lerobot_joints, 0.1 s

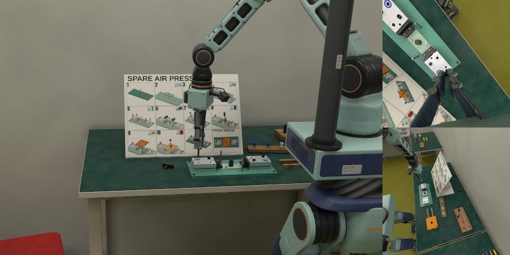R joints -28 40 34 111 -34 39 -162, 295 378 108, 0 1 -100, -90 43 0, 8. Torso joints 358. Base. Camera -1107 630 649, 93 -15 -33, -15 -99 3
{"j1.pos": -28.0, "j2.pos": 40.0, "j3.pos": 33.7, "j4.pos": 110.8, "j5.pos": -34.3, "j6.pos": 38.9, "j7.pos": -161.5, "grip.pos": 6, "t1.pos": 357.7, "forward.pos": 0.0, "left.pos": 0.0, "turn_left.pos": 0.0}

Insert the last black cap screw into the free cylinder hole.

{"j1.pos": -28.5, "j2.pos": 39.9, "j3.pos": 33.2, "j4.pos": 111.0, "j5.pos": -34.5, "j6.pos": 38.7, "j7.pos": -161.0, "grip.pos": 0, "t1.pos": 357.7, "forward.pos": 0.0, "left.pos": -0.1, "turn_left.pos": 0.0}
